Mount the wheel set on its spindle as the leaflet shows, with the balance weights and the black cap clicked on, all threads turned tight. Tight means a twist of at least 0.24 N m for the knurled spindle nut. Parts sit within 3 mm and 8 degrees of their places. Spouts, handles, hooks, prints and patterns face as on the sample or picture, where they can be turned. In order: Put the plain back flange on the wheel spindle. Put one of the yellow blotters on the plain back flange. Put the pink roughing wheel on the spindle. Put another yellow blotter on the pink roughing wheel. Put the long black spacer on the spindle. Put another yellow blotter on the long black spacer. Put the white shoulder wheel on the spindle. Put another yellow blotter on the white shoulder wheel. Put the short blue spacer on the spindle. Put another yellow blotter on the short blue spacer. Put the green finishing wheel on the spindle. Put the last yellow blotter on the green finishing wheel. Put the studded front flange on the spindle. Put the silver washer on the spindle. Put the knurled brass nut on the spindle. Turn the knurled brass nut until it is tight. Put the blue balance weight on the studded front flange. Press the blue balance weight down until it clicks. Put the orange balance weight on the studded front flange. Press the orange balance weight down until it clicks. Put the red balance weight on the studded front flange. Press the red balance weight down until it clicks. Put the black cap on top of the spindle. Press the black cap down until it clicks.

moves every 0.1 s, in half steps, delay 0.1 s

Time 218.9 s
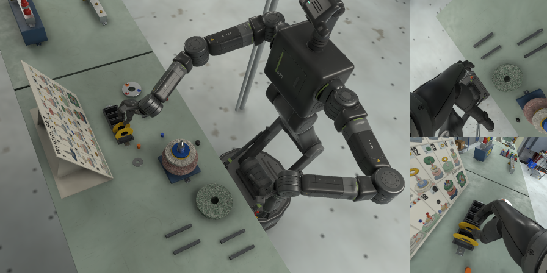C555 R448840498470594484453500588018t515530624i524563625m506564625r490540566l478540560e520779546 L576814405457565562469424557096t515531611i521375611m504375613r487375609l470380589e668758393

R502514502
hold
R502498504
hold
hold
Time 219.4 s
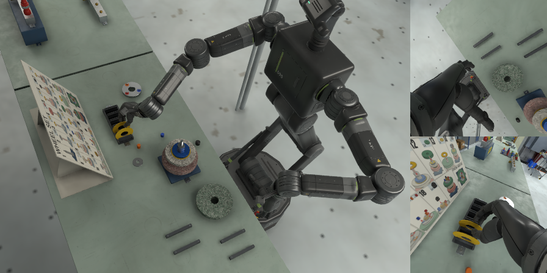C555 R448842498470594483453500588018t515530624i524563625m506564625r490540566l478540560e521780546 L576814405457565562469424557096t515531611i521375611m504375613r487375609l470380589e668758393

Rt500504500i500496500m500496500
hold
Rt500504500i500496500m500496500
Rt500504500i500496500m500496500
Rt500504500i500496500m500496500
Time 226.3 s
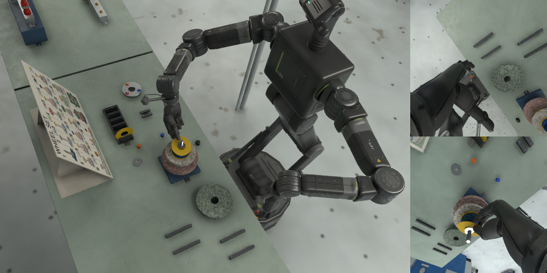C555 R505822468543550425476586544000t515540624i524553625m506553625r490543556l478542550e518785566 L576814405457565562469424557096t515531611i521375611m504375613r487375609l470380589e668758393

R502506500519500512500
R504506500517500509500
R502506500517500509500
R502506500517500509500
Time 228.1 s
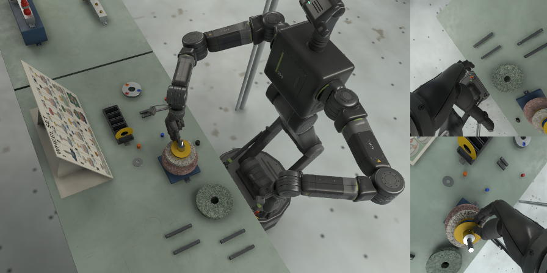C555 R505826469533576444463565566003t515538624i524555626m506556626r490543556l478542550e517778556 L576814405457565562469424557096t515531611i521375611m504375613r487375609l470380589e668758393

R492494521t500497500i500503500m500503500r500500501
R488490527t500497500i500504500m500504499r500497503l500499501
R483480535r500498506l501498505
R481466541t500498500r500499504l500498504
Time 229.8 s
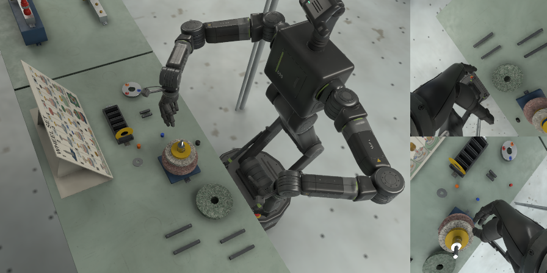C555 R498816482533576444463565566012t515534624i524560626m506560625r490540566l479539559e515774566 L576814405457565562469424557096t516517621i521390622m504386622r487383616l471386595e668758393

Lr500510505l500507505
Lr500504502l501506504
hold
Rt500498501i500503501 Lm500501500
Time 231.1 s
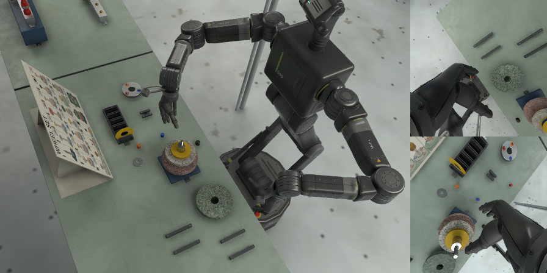C555 R498816482533576444463565566096t515488623i521606624m504606626r487604622l472601604e515774566 L576814405457565562469424557096t515512623i521394624m504394625r487393621l472397603e668758393

Rm500501499
Rt500502501i500498501m500500499r500499500 Lt500497501i500502501m500501500r500501500l500501501
R512498497t500512501i500490501m500494499r500493500l500497502 L494502502498502500500t500490501i500511501m500507500r500507500l500505503
R529498488500502500500t500517501i500486501m500488500r500488500l500492505 L486510501496502498500t500485501i500516501m500512500r500512500l500509505
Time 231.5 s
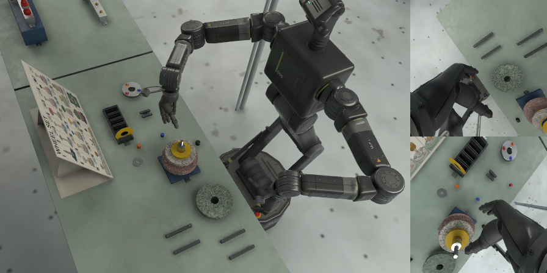C555 R498816482533576444463565566096t515489623i521604625m504606625r487606622l472604602e515774566 L576814405457565562469424557096t515510624i521395625m504394625r487394621l472398603e668758393

R554498474502502500500i500488500m500487500r500488500 L478518500494502498500t500487500i500513500m500513500r500512500l500508504
R573498464502502502500t500511500i500490500m500487501r500488500 L474522500494502496500t499489500i500510500m500513500r500512500l500510504
R588498457502502502500t500512500i500488500m500488500r500488500l501493503 L468526497494504496500t499488500i500512500m500512500r500513500l500511502
R592500453502504502500t500506500i500489500m500488500r500488500l501492503e508506452 L464532497493506493500t500494500i500511500m500512500r500512500l500512501
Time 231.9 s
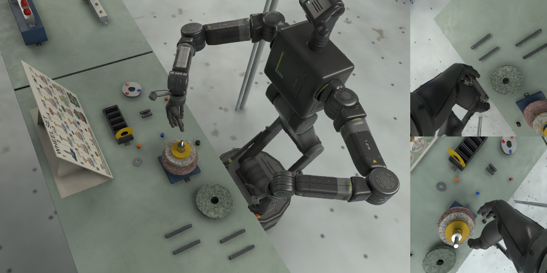C555 R509816476531577444463564567066t515507624i521587626m504589625r487590622l472596607e516776561 L572818405459568561468427560066t515493624i521413625m504411625r488410621l472410609e661759391

R591506445502504502500t500505500i500496500m500495500r500495500l500491502e511504441 L458536497491506493500t500496500i500505500m500505500r500505500l500504500
R585514437502504502500t500503500i500497500m500495500r500495500l500489501e516506429 L456536496491506493500t500497500i500502500m500505500r500505500l500502500
R576524428502504502500t500505500i500497500m500499500 L454538496491504493500t500497500l500501500
R563532421502504502500t501519497i500488498m500495499 L454538496491504493500t500501500m499500500
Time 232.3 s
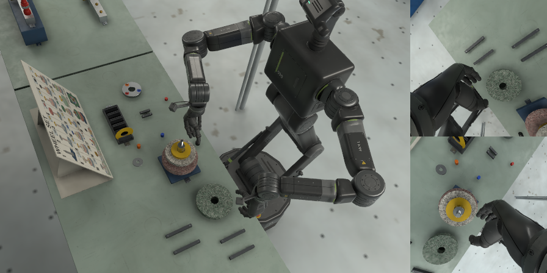C555 R526819464529578444464563569050t515514624i521579626m504580625r487580622l473582610e519777548 L564826403465573559468432565051t515487625i521421625m504420625r488420621l472418610e649762391

R549540416502504502500t500502500i500498500m500499500 L456540496491504493500t501491499i500506500m500502500
R535548413502504502500t499496500i500503500m500499500 L462540497491506493500t500498500i500501500m500501500
R527554412500504502500e549506412 L470542500492504495500t500491499i500504500m500503500
R525556414500504502500e551490412 L478542500494502498500t500502500i500497500m500501500
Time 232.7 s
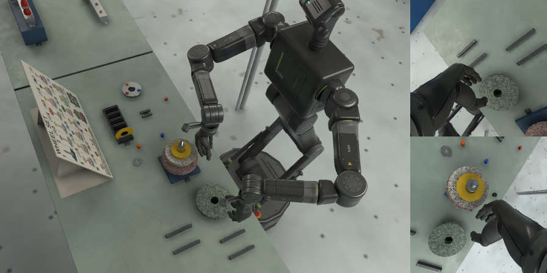C555 R535827446526579445466561572044t515519624i521576625m504578625r487579622l473580610e528780530 L556835402471578556467437570044t515482624i521425625m504422625r488421621l472419609e638765392

R518558429e548494428 L486538501496502498500
R512562451500502502500 L492532501m500499500
R504560476500502502500 L498524504498500500500
R503548492 L500520504
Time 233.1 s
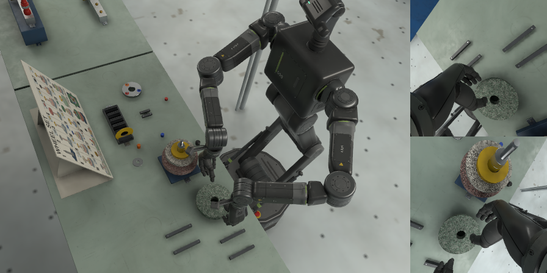C555 R539840433524580445466560572047t515516624i521578625m504578625r487579622l473580610e537781519 L553843402473579555467439572046t515483624i521422625m504423625r488421621l472419609e634768393

R500530502 L502514504
L500506502
hold
hold
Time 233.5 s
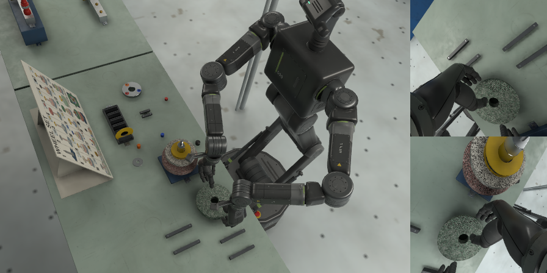C555 R539846433524580445466560572047t515516624i521578625m504578625r487579622l473580610e538783518 L553845402473580554467439572046t515484624i521422625m504422625r488421621l472419609e633769393

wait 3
L502496504
hold
L502496504
hold
hold
R500502502 L500500502
R502518500 L500518506
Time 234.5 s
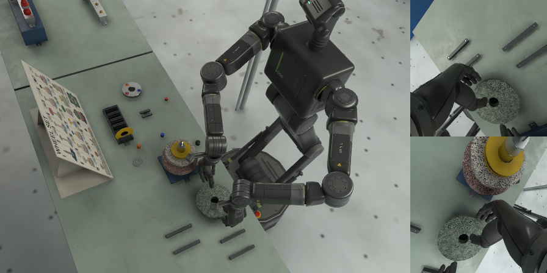C555 R538846433524580445466560572047t515516624i521578625m504578625r487579622l473580610e538783518 L553845402473580554467439572046t515484624i521422625m504422625r488421621l472419609e633768393

R502536498 L499536508
R502542498 L499544508
R502536500 L500536506
R504526496 L497526508
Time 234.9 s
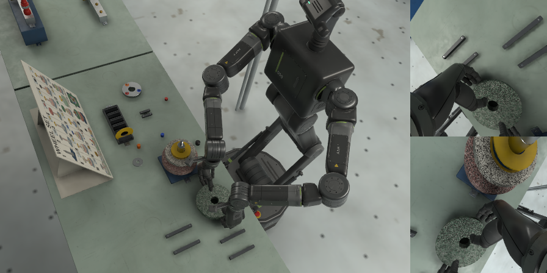C555 R539853432524580445466560572047t515516624i521578625m504578625r487579622l473580610e541786517 L552853403473579554467439572046t515484624i521422625m504422625r488421621l472419609e632772394

R509520493 L497518516
R509508487498500500500 L492508521
R509502483 L492502525
R512500479 L490498525502500500500
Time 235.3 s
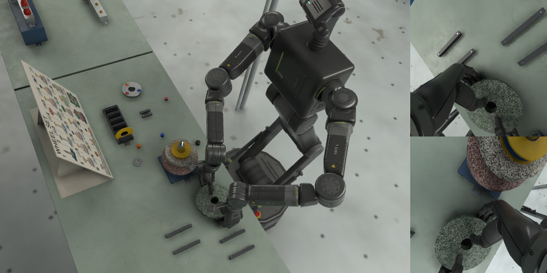C555 R540856429524580445466560573047t515516624i521578625m504579625r487579622l473580610e544787514 L551855405473580554466440572047t515484624i521421625m504421625r488421621l472419609e630774394

R514500477496498498500 L488500527
R514500481i501499501 L490500521i500502500m500502500r500502500
Rm499499501r500498500 Li500502500m500502500
Li500502500r500503500
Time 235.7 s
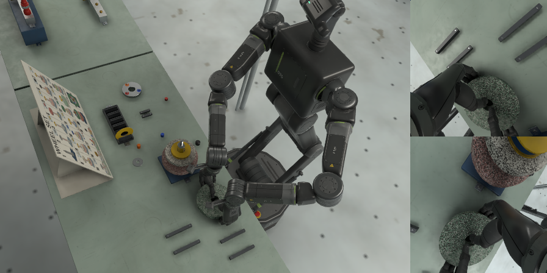C555 R541856427524579444466561572047t515516624i521578625m504578625r487580622l473580610e547787511 L550856408473580554466439572047t515484624i521421625m504422625r487420622l472419609e628774395

Rr500498500 Lr500504500
Rr500498500
R504498500496500498500t500504500m500495499r500499500l500497500 L499498508504500502500t500496500i500500501m500505500r500501500l500504500
R504494502494500498500r500500499 L500494504506500502500r500499500
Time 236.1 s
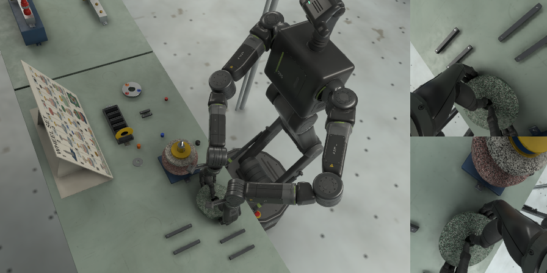C555 R541856427524579444466561572045t515517624i521578625m503576626r487579622l473579610e546787512 L550856408472579554466439572045t515483624i521421625m504424625r487420622l472420609e629774395

R502490506492500495500t500504501r500500499l500497500 L502488500508500503500t500496500m500504500l500504500
R499482510488500495500t501503500i500497500m501499500r500499500l500494500 L502480498510500505500t500497500i500503500m500501500r500501500l500504500
R497470512486500495500t502520496i499486498m501494499r500497500e463496533 L504470494511500507500t501482496i500512498m500505498r500503499e521486494
R497460516484500495500t504536487i499477495m501490497r500495500 L507460493513500509500t503466488i499522495m500510496r501505499
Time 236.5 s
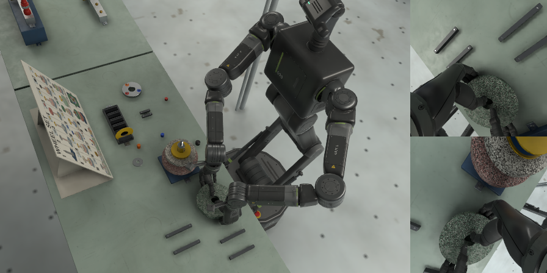C555 R541853427526574439468567567035t515525624i521576626m504572625r487579621l472573610e541788517 L550853407470575559468433567035t516475624i521423625m504426625r487420622l472426609e632773394

R497448516485500493500t504535485i499478494m500489496r500494499 L507448493515500507500t504463484i499523494m500511496r501506499
R497436516487500493500t503527490i499481496m500490497r500494499 L507434493513500507500t503475490i499517496m501509497r500506500
R495422512492500497500t501517495i499486498m500491498r500497500l500496500 L507420491508500505500t502482495i500514498m501509498l500504500
R495414510498500500500t500507498i500492499m500494498e473448506 L505414492t502492498i500508499m500506499r500502500
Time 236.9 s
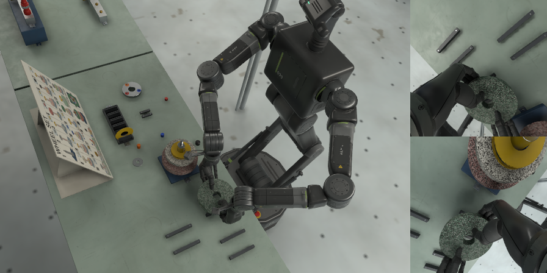C555 R540841429530566431472575560023t516531622i521570625m504569625r487574621l472571610e534786525 L551841406466566567472425560023t515468622i521429624m504430625r487425621l472427609e637770392

R497422508t500503500i500496500m500496499e478438496 L504420494t500500501i500503501m500503500r500501500
R497434508t500501500i500498500m500498499 L502434498t500503501i500500501m500501500
R499458508t500499500i500499500r500499500 L502456498t500504501i500499500
R498476506t499498500i500500499m500499499 L502476500t500504500m500501499
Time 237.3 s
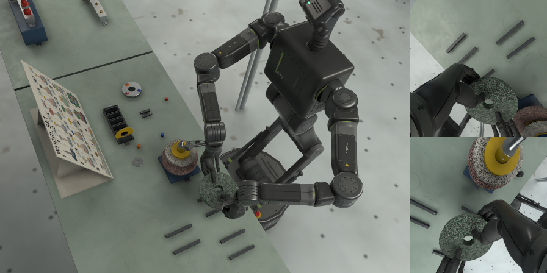C555 R540830429530566431472575560027t516528623i521571625m504569625r487574621l472568610e530777525 L551830406466566567472425560028t515472623i521428626m504430626r487425622l472430609e639766391

Rt499497501i500501500 Lt500503500i500499499m500501499r500499500
Rt499497501 Lt500503501r500501500
Rt500498500 Lt500504501i500502500m500499500r500503500l500496500
Rt500496500m500502500r500499500l500506500 Lr500504500
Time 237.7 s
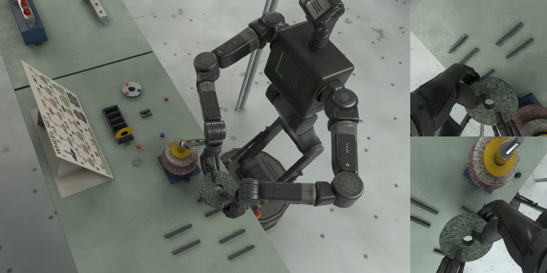C555 R540829429530567432472575560032t515525624i521573625m504570625r487574622l472568610e530777525 L551829405466567566472425561034t515476624i521426625m504428626r487426622l472429609e639765391

Ri500498500m500503500 Li500504500
Li500504500
R497486510r500498500 L497486508l500499500
R489470517i500496500 L491468515500498500500r500503499
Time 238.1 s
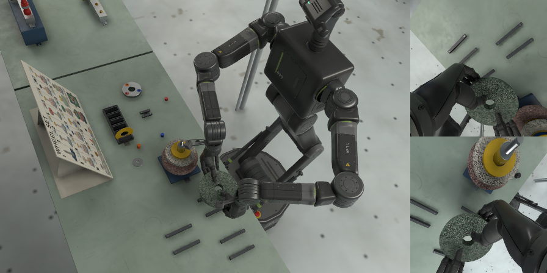C555 R540828429530567432471574560037t515522624i521574626m504573625r487574622l472574610e530777525 L551829405466567566472426561035t515478624i521427626m504428626r487427622l472426609e639765391

R480448526m500499500r501497500 L480446526i499504500
R473430534500498500500i500496499 L475430536498498500500r501503499e476474502
R469420540500496500500i500496499 L470420542498498500500e470470504
R466418541r500498499 L468416544500498500500e465468505
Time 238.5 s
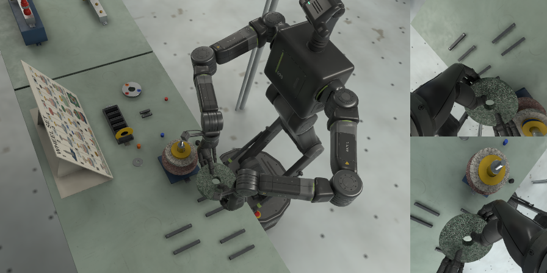C555 R535817435530567432471574560036t515522624i521573626m504572625r488572622l472574610e526771530 L546817411465567565471426561035t515478624i521428626m504428626r488428621l472426609e635761392

R466420541500498500500i500496499 L468420544500498500500e465470505
R464422543500496502500 L466422545500498500500r500502500
R458436551 L462436553500496500500i500504499
R449454560i499497499e478478550 L451454562
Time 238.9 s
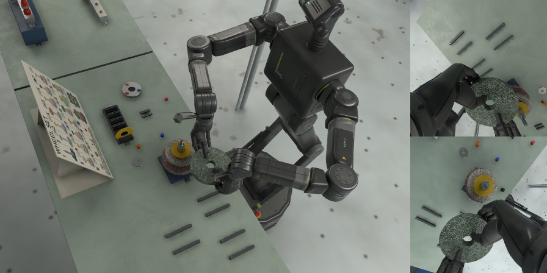C555 R527803443531567432469574559035t515522624i521572625m504572625r488572621l472574610e521765537 L539803419464567565470426560035t515478624i521428626m504428626r488428622l472426609e627755393

R442476567500498500500r500499500e477486560 L444476570
R440492571 L440492573r500501499
R440504573500498500500i500497500r500499500 L442502573500498500500i500502499
R440504573500498500500 L442502573
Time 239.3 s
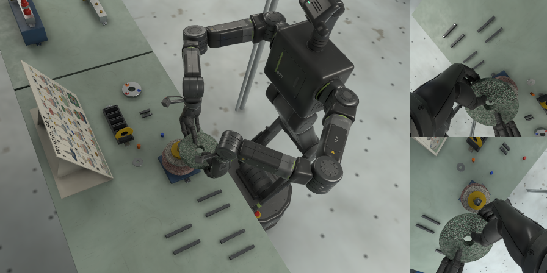C555 R515801456532567433468574559035t515522624i521572625m504572625r488572622l472574610e516764550 L527801433463567565469426559034t515478624i521429625m504428626r488428621l472426609e614754398

R442504571 L444504572498498502500
R442504571500498500500 L444506572498498502500
R451516560 L453516558
R469536540 L471534538r500502500
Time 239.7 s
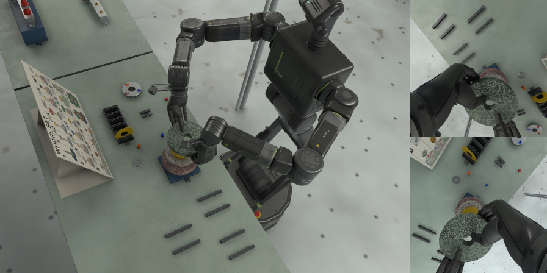C555 R504803470533566433468575558035t515522624i521572625m504572625r488572622l472574610e515766562 L516803446462567564469426560035t515478624i521428625m504428626r488427621l472426609e601755406

R489548517e501518514 L491548515e481518510
R500550504 L500550504
R504544498 L504544498
R504538500 L504538498i500503500
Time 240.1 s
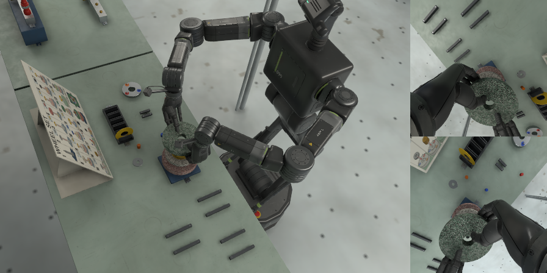C555 R502813471533566433468575558035t515522624i521572625m504572625r488573622l472574610e515770565 L514813448462567564469426559035t515478624i521428625m504428626r487427622l472426609e599759407

R504526502 L504526500
R502510502
hold
Ri501497500
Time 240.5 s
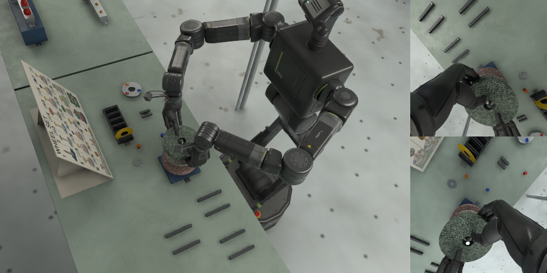C555 R502817471533566433468575558035t515522624i521572625m504572625r488573622l472574610e515772565 L514817448462567564469426559035t515478624i521428625m504428626r487427622l472426609e600761407

hold
L504496500
R504500500 L504502500r500502499
R504506498502500500500i499497500 L504506498502500498500
R504512500r500498499 L504512498
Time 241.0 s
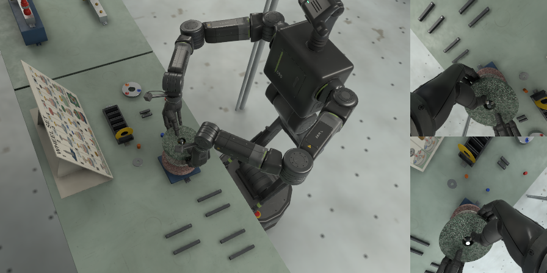C555 R502818471533567433468575558036t515522624i522572626m504572625r488572622l472574610e515772564 L515818448462567564469426559035t515478624i521428625m504428626r487428621l472426609e600762407

R504512500i499496499 L504512500
R504514502 L504514502
R504516502 L502516502
R502524502r500499500 L502524500
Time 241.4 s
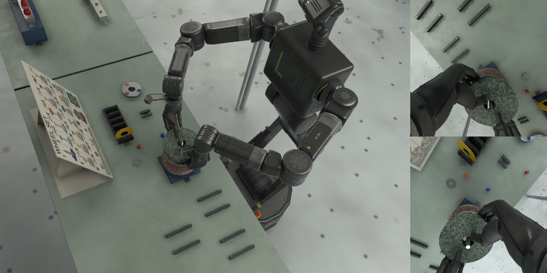C555 R502821471533567433468574559035t515522624i521572625m504572625r488572621l472574610e516774564 L515821448462566564469425559035t515478624i521428625m504428626r487428621l472426609e600764407

R502530500 L502530500r500502500
R502528500 L504528500
R502518502r500499500 L502520502
R502508502r500499500 Lr501502500
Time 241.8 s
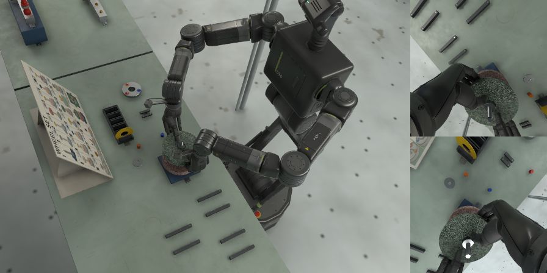C555 R502827471533567433468574559035t515522624i521572625m504572625r487572621l472574610e516777564 L515827448462566564469425559035t515478624i521428625m504428626r487428622l472426609e600767408

Rr500499500 L504500502
Rr500500499
Rr500501500
R504498500i500498500 Lr500501500
R502498504t500498501i501502500m500505501r500503500l500503500 L504498496t500503500i500499500m500497500r500498500l500497500
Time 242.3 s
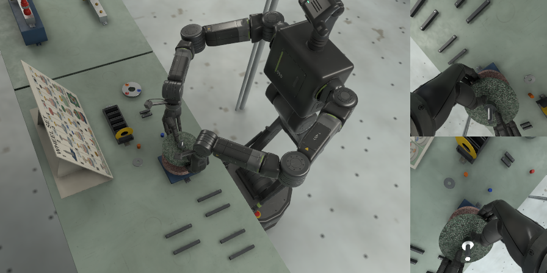C555 R502828471533567433468574559034t515522624i521571625m504570625r487573621l472574610e516777564 L515827448462567564469425559034t515478624i521429625m504428625r488429622l472426609e600767408

R499498510m500506501 L509498489i500498500r500497500
R495498516i500503499m500507500r500502500 L514496479i500497500r500497500
R492498519i500502500 L516494475e517494487
R488492523m500501500 L518482471e517486485
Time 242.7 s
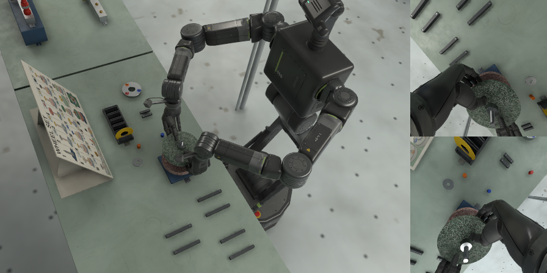C555 R501828473533567434468574559041t514520625i521573625m504577625r487575621l472577610e516777566 L517827445462567564469425559039t515481624i521427625m504425625r488425622l472423609e602767406

R486482527m500498500 L519464469i500499500e519478484
R485466531m500497500e494480522 L529448462
R485452533e494472526 L544442455
R485448531 L567454447500498502500
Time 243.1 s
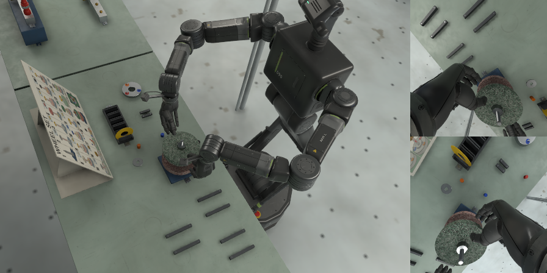C555 R498822479533567433468574559040t514520625i521574625m504575625r487575621l472577610e515774571 L522819437462567564469425559040t515481624i521426625m504425625r488425622l472423609e609762401

R490458525 L587474445
R495470516 L599488444500498502500
R499484508 L603492444500498502500
L603494444
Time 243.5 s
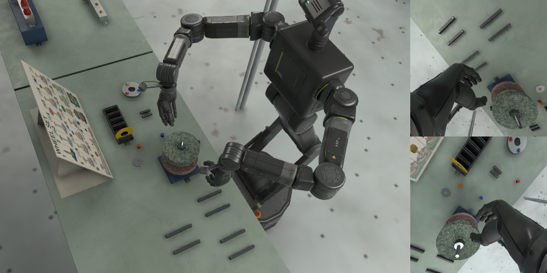C555 R496816483533567433468574559040t514520625i521574625m504574625r487575621l472577610e515771574 L540815426460566563469425558040t515481624i521426625m504425625r488425622l472423609e628760393

L603494444500498500500
L603496446500498500500e611490487
L605496446500496502500
L598494450
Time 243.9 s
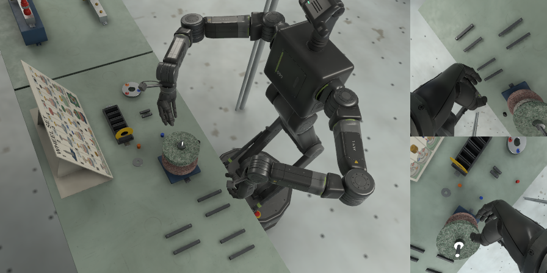C555 R496816482533567434468574559040t514520625i521574625m504574625r487575621l472577610e515771574 L560815415458566562468425558040t515481624i521426625m504425625r488425622l472423609e651759390

L588492455
L573494462500500500500
L554496472500498500500
L533498485
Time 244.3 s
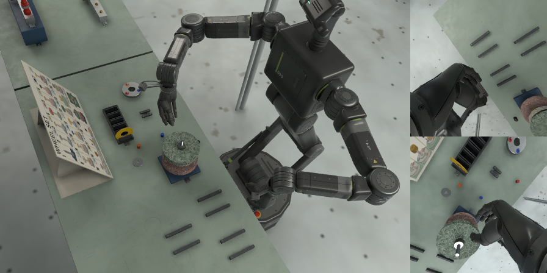C555 R496816482533567434468574559040t514520625i521574625m504574625r487575621l472577610e515771573 L575814407457565562468424557040t515481624i521426625m504425625r488425622l472423609e667759392

L514498495
hold
hold
Ri500501500
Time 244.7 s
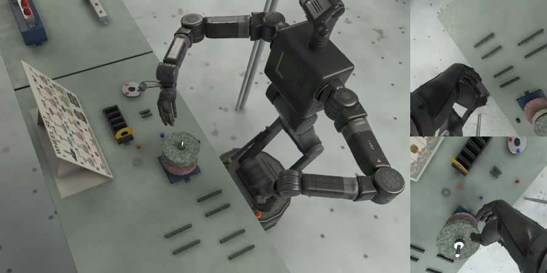C555 R496816482533567434468574559040t514520625i521574625m504574625r487575621l472577610e515771573 L577814406457565562468425557040t515481624i521426625m504425625r488425622l472423609e669759393

Rt500496500i500505501m500502500r500499500
Rt500487501i501515502m501510501r500488495l501494499
Rt500476500i501523501m501521502r502468475l504477490
Rt501474498i502522499m502526500r503467455l507463470
Rt501481497i501516497m502521499r502482458l505471455
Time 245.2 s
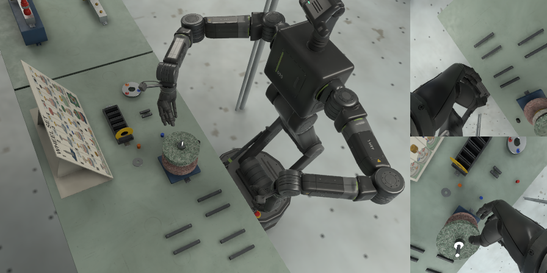C555 R496816482533567434468574559076t514502626i522595627m505590627r488550605l475559603e515771573 L577814406457565562468425557040t515481624i521426625m504425625r488425622l472423609e669759393

Rr501496475l502489464
Rl500499484
Rl501500497
R500498502t500502501i500497501m500498500r500501496l500500497
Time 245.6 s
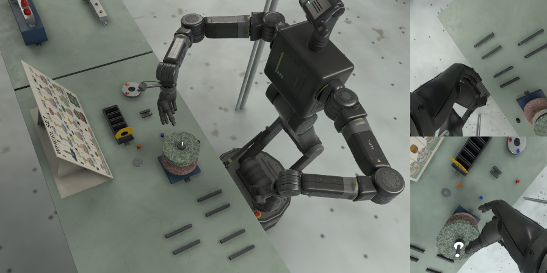C555 R496816482533567434468574559096t515488623i523606624m507606626r490539570l479538563e515771573 L577814406457565562468425557040t515481624i521426625m504425625r488425622l472423609e669759393

R490500505503502506500t500508501i500491501m500492499l500501497
R477502506509504513500t500512502i500489501m500489500
R465504509514506521500t500513501i501489500m500489500r500500499
R455504510516506527500i501490499m500488500
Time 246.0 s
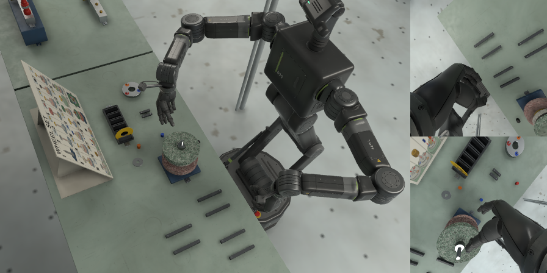C555 R493817483528571436465570562084t515497625i523595626m506597625r490540567l479539560e515770572 L577814406457566562468425557040t515481624i521426625m504425625r488425622l472423609e669759393

R449504514517508532500i500489500m500488500
R447506514519508532500t500504498i500488500m500488500
R443506513521510534500t500508499i500487500m500488500
R443508513521510534500t500510500i500488500m500488500
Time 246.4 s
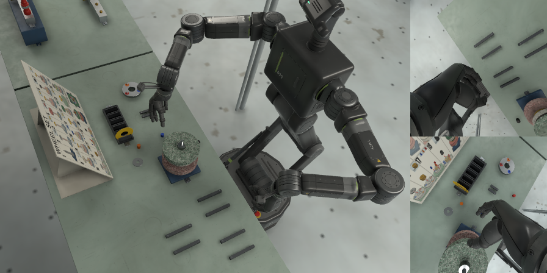C555 R482819485509583445455553572060t515506624i524580626m506582625r490540566l479539560e514767567 L577814406457566562468425557040t515481624i521426625m504425625r488425622l472423609e669759393

R445508512521510534500t500512500i500488500m500488500e501486466
R445508512521510534500t500511500i500489500m500488500e503490466
R445508512521508534500t500510500i500494500m500494500e503492462
R445510514521508534500t500510500i500496500m500495500
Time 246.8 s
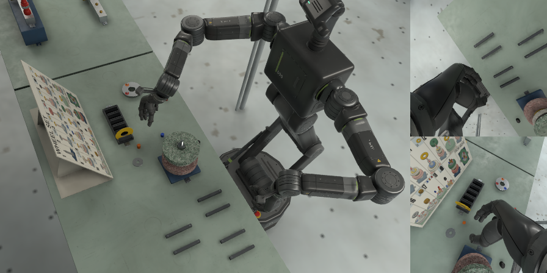C555 R470821488486589457451531581031t515519624i524565626m506566626r490540566l479539560e515765561 L577814406457566562468425557040t515481624i521426625m504425625r488425622l472423609e669759393

R445508512519508534500t500501500m500498500
R447512512519510534500t500503499i499496499m500496499r500500498l500500499
R453524510518508530500t500502500i499500500m500499500r500500499l501500500
R463538509514506523500t500505500i500501500
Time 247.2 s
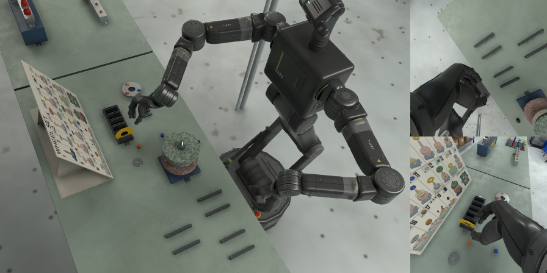C555 R458824490464589471451508587022t515525624i523562625m506562625r490540565l479539559e516767553 L577814406457566562468425557040t515481624i521426625m504425625r488425622l472423609e669759393

R477544508509504515500m500501500r500500501l500500501
R492542505i500499500m500499500
R500524504t499502500i501500500m500501500
Ri500501500
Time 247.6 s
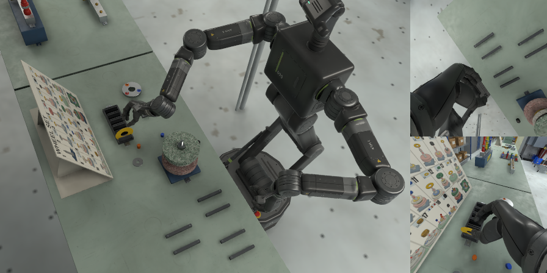C555 R453832491456587477453499588019t515529624i523563625m506562625r490540566l479539560e518772549 L577814406457566562468425557040t515481624i521426625m504425625r488425622l472423609e669759393

Rt500501500i500501500m500501500
hold
hold
R500514502
R500530504
